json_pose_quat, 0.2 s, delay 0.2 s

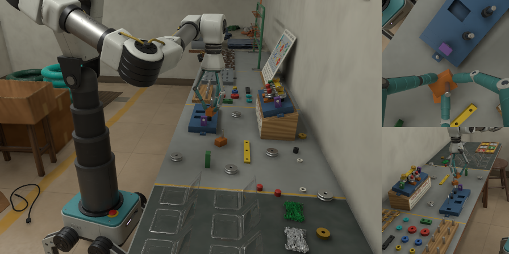R 471 107 117, 0 0 -100, 94 35 0, 27, tips 0 -20 198, 17 10 199, -18 11 199. Base. Camera 740 -943 544, -29 86 -42, 95 32 0
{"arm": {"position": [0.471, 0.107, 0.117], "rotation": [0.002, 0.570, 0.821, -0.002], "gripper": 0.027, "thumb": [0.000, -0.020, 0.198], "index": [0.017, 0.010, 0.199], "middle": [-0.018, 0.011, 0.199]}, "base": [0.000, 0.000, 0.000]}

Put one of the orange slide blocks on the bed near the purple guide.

{"arm": {"position": [0.433, 0.158, 0.128], "rotation": [-0.002, 0.822, 0.570, 0.000], "gripper": 0.013, "thumb": [0.000, -0.007, 0.195], "index": [0.001, 0.001, 0.193], "middle": [-0.001, -0.002, 0.192]}}
